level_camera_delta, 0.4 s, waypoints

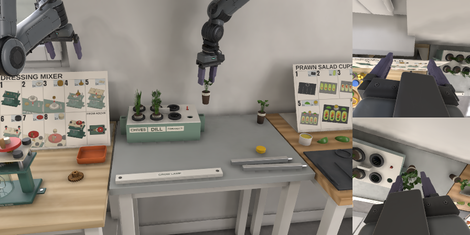R 133 405 1170, -5 99 9, 84 -1 55, 48. L -428 285 1112, 0 94 34, 100 0 0, 94. Base. Camera 617, 0 45 89, 100 -1 0

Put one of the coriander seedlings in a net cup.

R364488474499476500498 L500500500 B500500500
